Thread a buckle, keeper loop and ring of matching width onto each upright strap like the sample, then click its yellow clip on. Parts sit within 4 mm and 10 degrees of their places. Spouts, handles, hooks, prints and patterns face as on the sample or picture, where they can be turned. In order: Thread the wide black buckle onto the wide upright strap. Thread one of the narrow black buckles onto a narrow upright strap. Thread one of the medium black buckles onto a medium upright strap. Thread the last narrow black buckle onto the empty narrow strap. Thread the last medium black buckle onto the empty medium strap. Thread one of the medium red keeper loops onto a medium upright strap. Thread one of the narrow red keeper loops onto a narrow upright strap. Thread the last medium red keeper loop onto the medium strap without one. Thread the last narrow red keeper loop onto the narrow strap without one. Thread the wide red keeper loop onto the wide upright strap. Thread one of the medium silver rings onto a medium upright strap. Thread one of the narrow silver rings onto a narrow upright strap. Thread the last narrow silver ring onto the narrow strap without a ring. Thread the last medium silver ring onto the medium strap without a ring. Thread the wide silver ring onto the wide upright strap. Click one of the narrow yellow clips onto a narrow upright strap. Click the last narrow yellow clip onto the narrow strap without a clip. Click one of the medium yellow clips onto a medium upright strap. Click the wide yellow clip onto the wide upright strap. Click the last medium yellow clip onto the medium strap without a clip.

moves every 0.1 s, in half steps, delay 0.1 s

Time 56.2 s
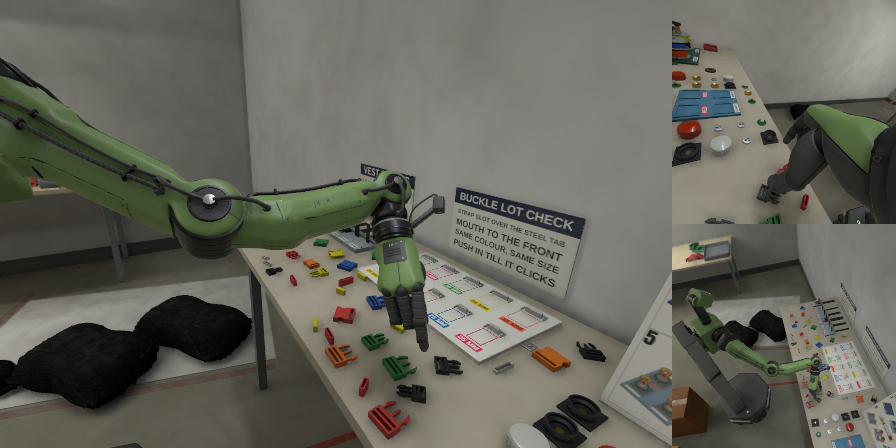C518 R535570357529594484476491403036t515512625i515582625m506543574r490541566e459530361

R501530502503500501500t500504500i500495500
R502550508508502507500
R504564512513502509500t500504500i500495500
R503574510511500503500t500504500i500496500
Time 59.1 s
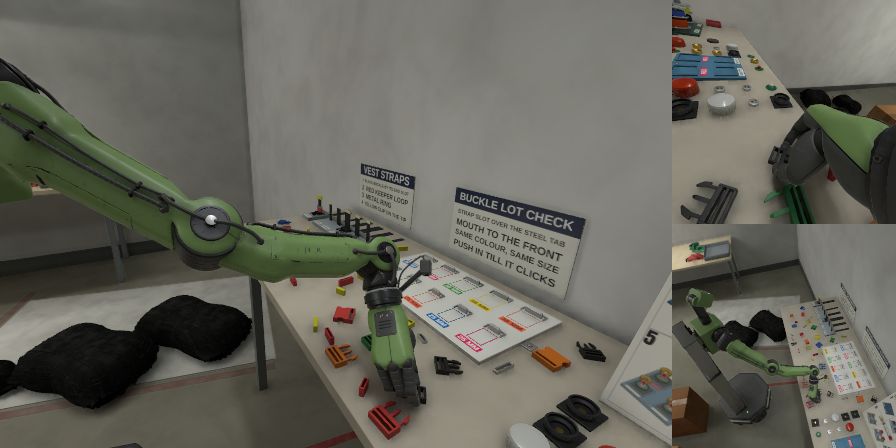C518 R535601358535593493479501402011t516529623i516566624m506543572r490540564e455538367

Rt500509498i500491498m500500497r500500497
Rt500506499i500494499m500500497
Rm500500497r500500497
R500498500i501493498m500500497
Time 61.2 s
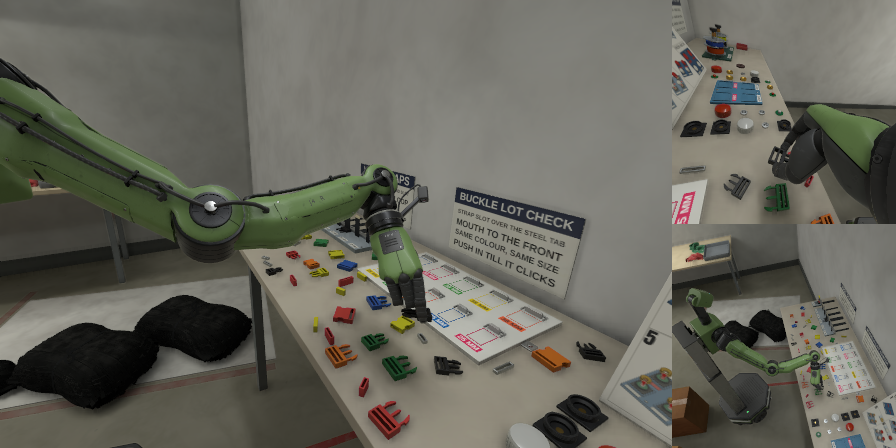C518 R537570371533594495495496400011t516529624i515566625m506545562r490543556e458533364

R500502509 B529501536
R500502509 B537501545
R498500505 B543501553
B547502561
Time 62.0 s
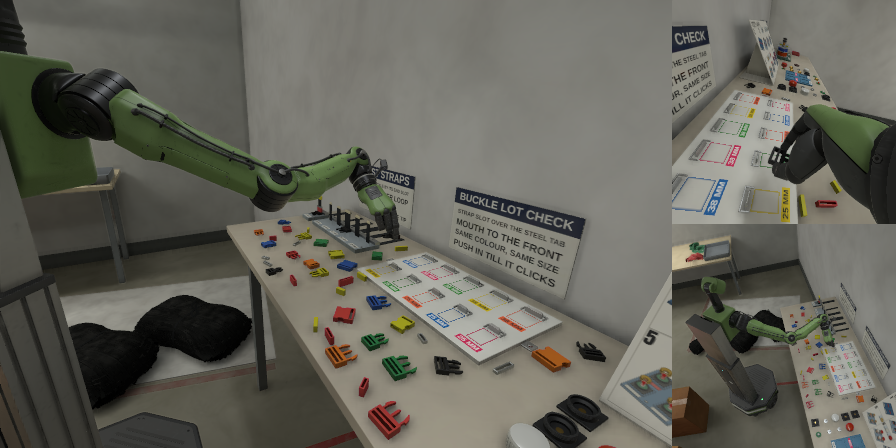C518 R539571469532594506528496404011t516529624i515566625m506545562r490543556e466533436

B532501548
B524500536
B515500520
R502498495502502499500 B505499508
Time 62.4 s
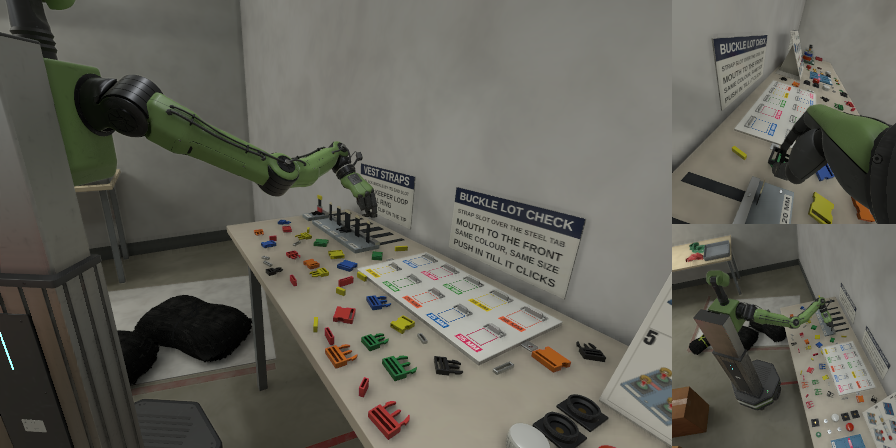C518 R529570512531594510543496410011t516529624i515566625m506545562r490543556e462533468

R504498494
R502498495
hold
hold
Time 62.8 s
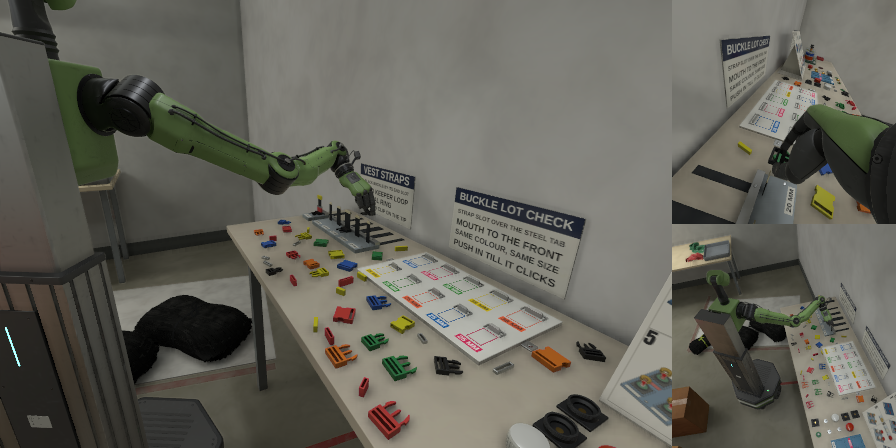C518 R529570514532594511543496410011t516529624i515566625m506545562r490543556e462533470

hold
hold
hold
hold
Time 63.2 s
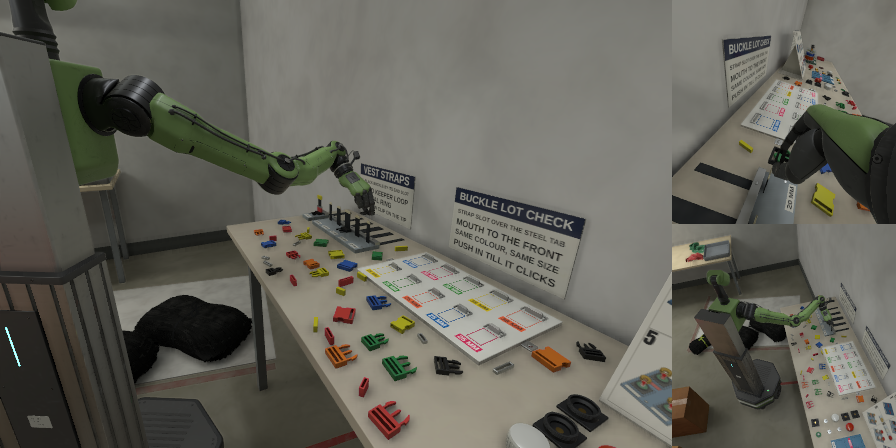C518 R528570515531594511543496410011t516529624i515566625m506545562r490543556e462533471

R498502501 B500500500
R496510505500498500500
R493518508501494502500
R491522509501494502500
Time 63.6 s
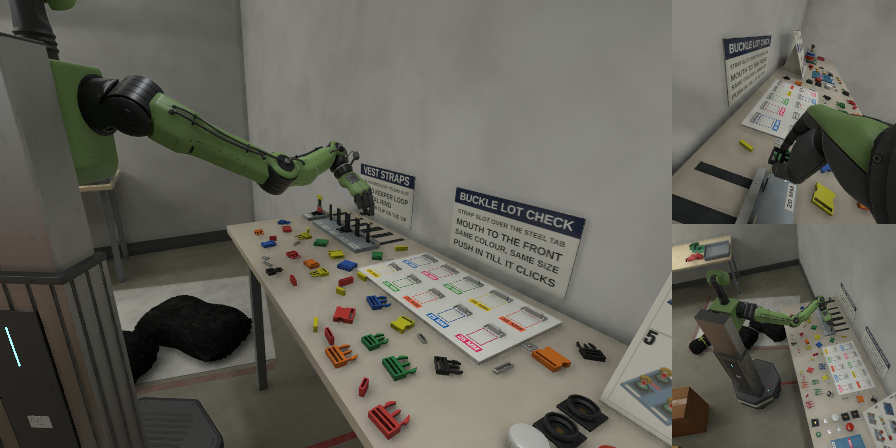C518 R528571515531594511544496410011t516529624i515566625m506545562r490543556e462534471

R495522507500494500500t499508498i501491497
R497514504500496500500
hold
hold
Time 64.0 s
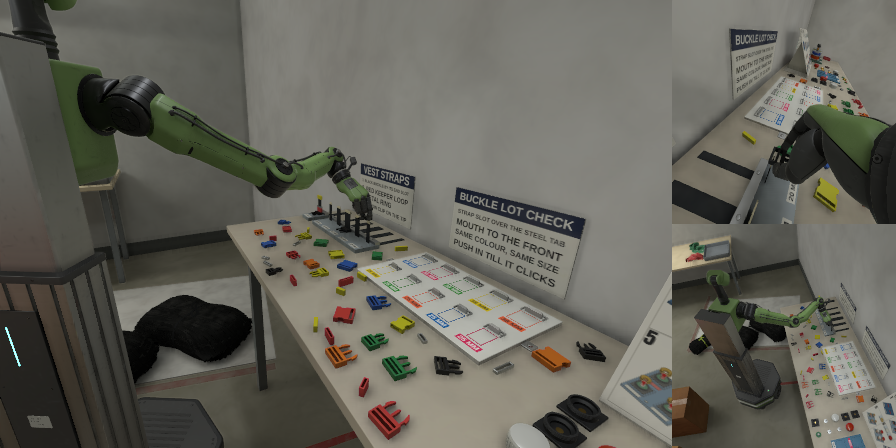C518 R526576517530595512547496412011t515529624i515566625m506545562r490543556e460536471

hold
hold
R500506500
R499512498502502499500
R499514498
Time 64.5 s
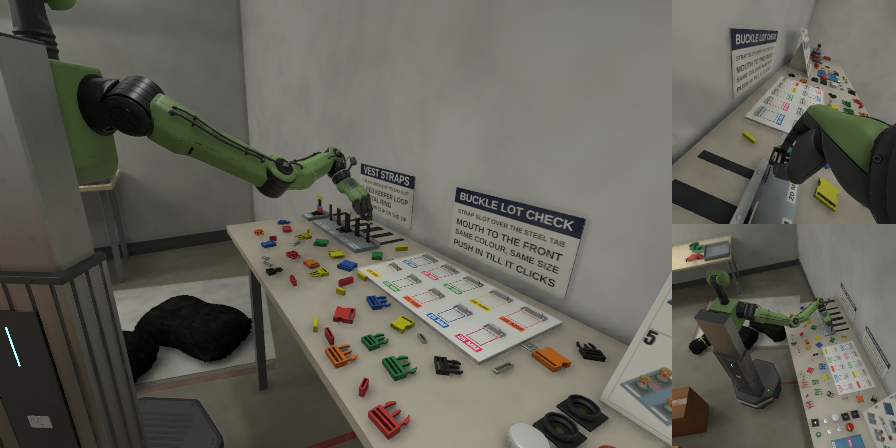C518 R526576517530595513547497412011t514529624i515566625m506545562r490543556e460536471

R500516500
R500524500t502508498
R500534500503500501500
R500542500
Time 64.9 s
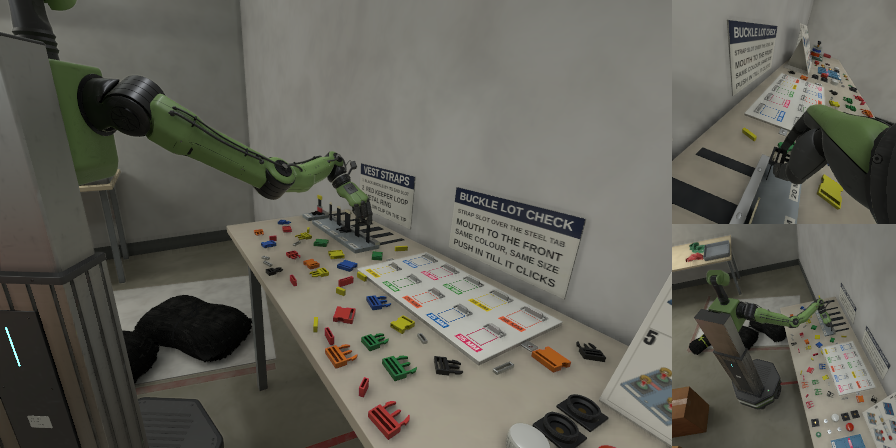C518 R527580517530594513547497412011t514529624i515566625m506545562r490543556e459537471

R499548498503500501500
R499552498503500501500
R500550500505500502500
R500538500
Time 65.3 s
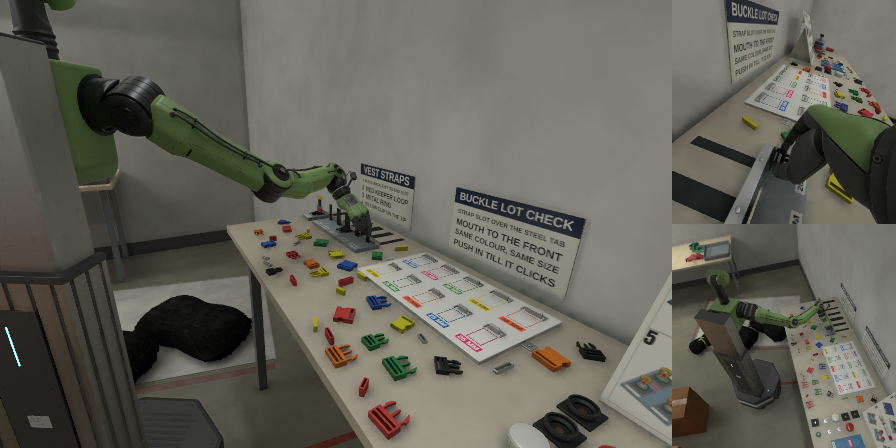C518 R526591517529594515547500412012t515529624i515565624m506545562r490543556e457540471

R500526500503500501500
R500514500
hold
hold
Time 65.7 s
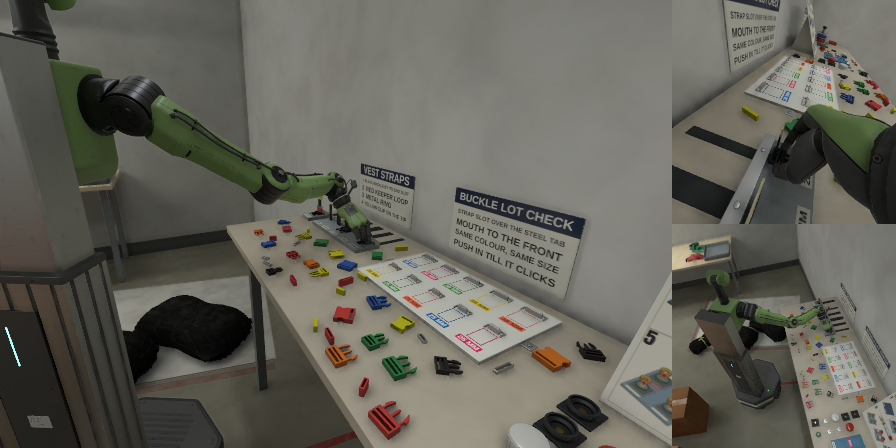C518 R527597517529594518547502412012t515529624i515565624m506545562r490543556e456541472

Rt500505499i501496499
R500498500t499500500i500499500
Rt500498500i500501500
R500496500t500497500i500503500
R500486500t501496500i500504500
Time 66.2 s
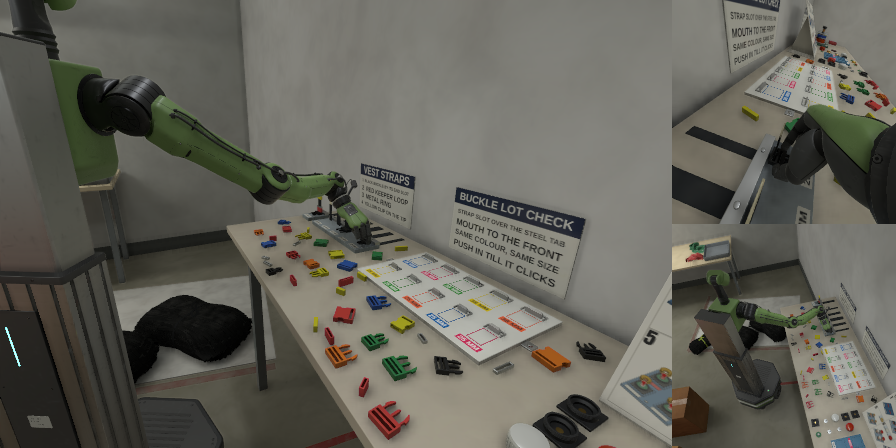C518 R527597517529594518547502412014t515527624i515567625m506545562r490543556e456541472

R498470501497500499500t500497500
R498446501495500498500t500496500m500499505r500498504
R500426500493500499500i500502500m500498507r500499505
R500408500490502507500i500502501m500499508r500499505
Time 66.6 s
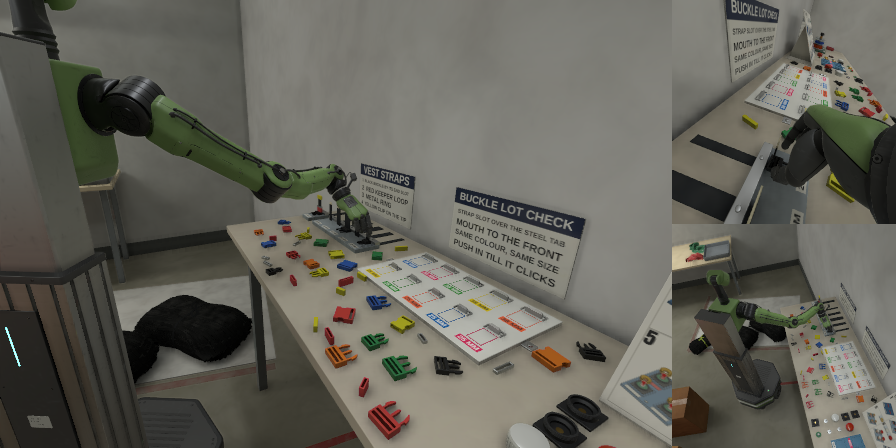C518 R526588517530594515547499411020t515523624i515570625m506545565r490542558e457539471

R496404497488504520500m500499507r500499506
R488434495485502537500
R476472492486498552500m500500502r500499504
R462494495490496559500m500500502
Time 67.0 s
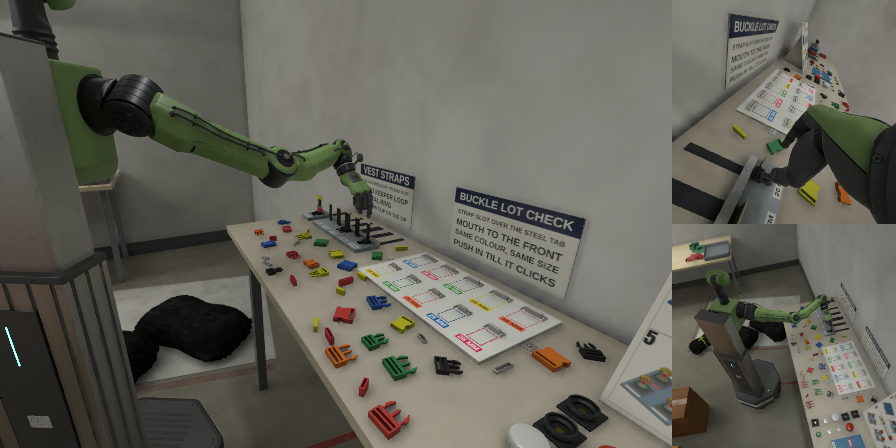C518 R524572515510599505546500411021t515522624i515572626m506543573r490541564e461530476

R451500500494492559500
R446496505498490553500
R449492506499490543500
R462494504500492531500
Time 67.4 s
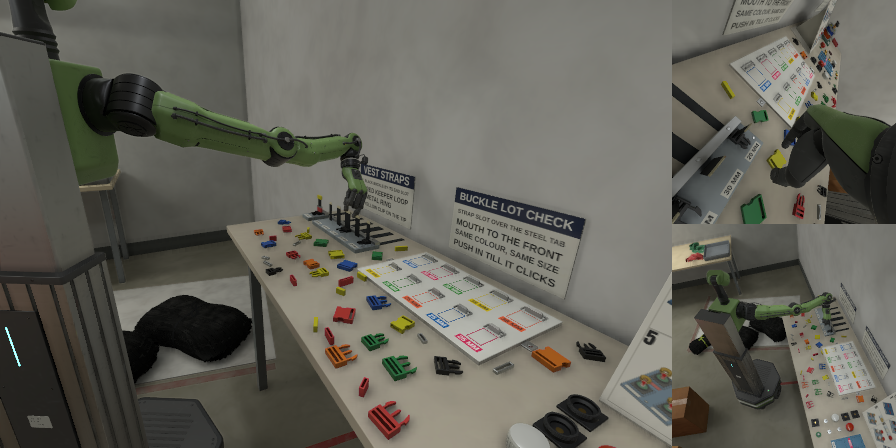C518 R512571516468595500547516413021t515522624i515572626m506543574r490541566e460518487

R474496502502494521500
R487496502
R496498500499500503500
R499500498500500500500
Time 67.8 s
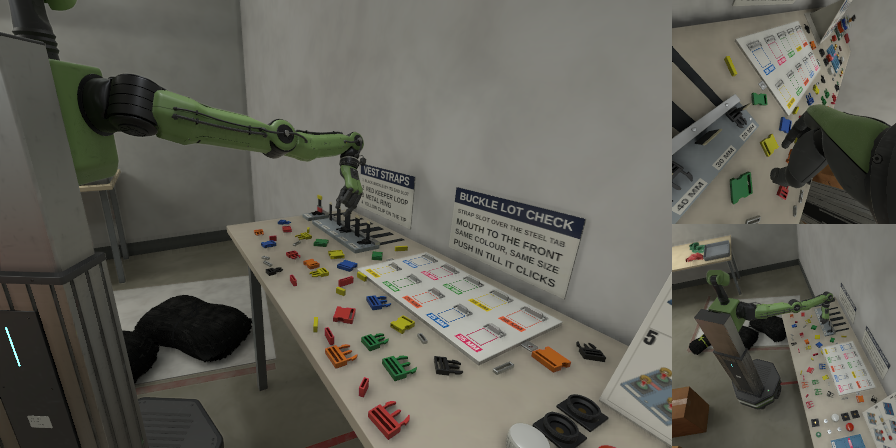C518 R507570516455589499548523415021t515522624i515572626m506543574r490541566e459513490

hold
hold
B494500500
B483500500
B471500500
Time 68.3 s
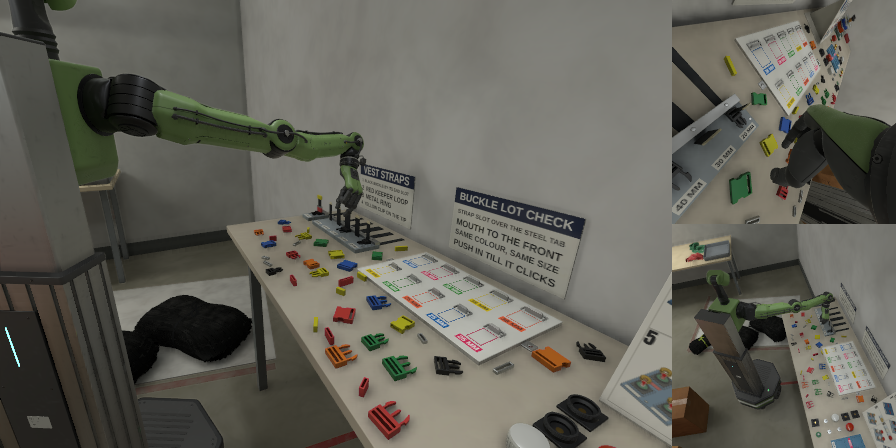C518 R507570516455589499548523415021t515522624i515572626m506543574r490541566e459513489

B460500500
B451500500
B444500500
B440500501
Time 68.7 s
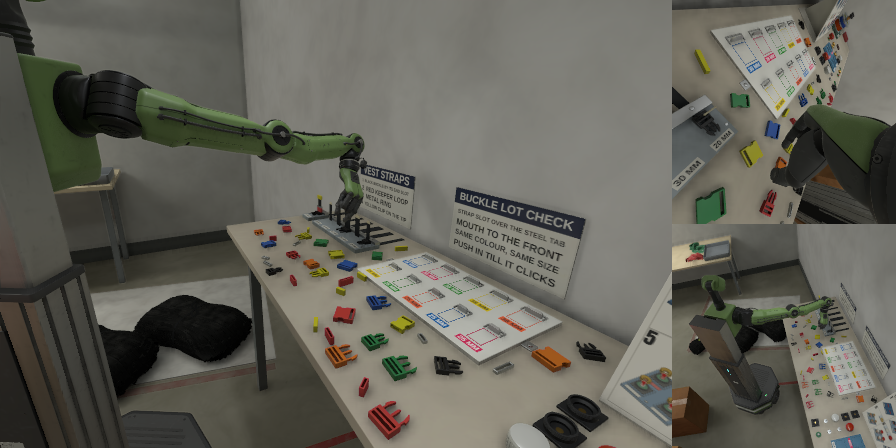C518 R506570499455589499548523415021t515522624i515572626m506543574r490541566e459513473

B437500501
B436500501
B437500500
B442500500
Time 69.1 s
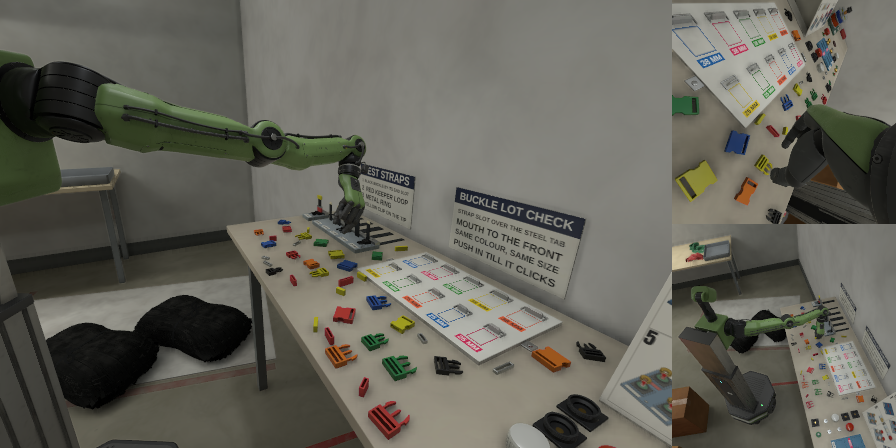C518 R505570471455589499548523415021t515522624i515572626m506543574r490541566e458513445

B449500500
B457500501
B466500501
B477500500
